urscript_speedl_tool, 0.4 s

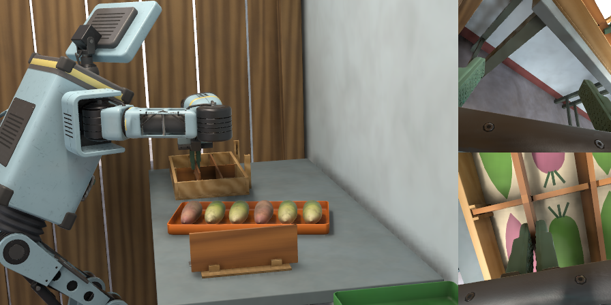R -134 515 2223, -4 95 31, 99 0 13, 5. L -536 591 2451, 96 27 -10, 7 -56 -83, 110. Base. Camera 585, -1 21 98, 100 5 0

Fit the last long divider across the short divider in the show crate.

speedl(in_tool([-0.018, 0.000, 0.054, 0.00, 0.00, 0.00]), a=5) # right
rq_move(254) # right
speedl(in_tool([0.000, 0.000, 0.000, 0.00, 0.00, 0.00]), a=5) # left
rq_move(0) # left
set_base([0.000, 0.000, 0.000])
